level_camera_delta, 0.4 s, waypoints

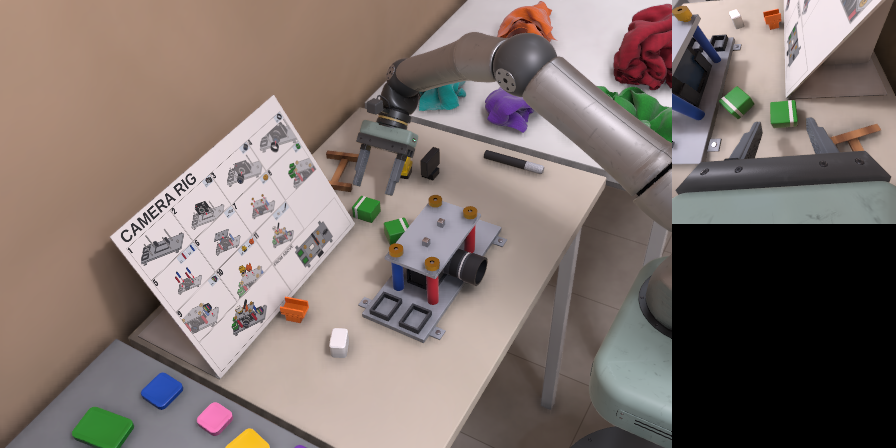R -27 1012 1207, -36 71 -61, -86 0 51, 63. Base. Camera 1063, -7 68 73, 99 10 0

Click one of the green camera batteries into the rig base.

R486527476500499500500 B500500500
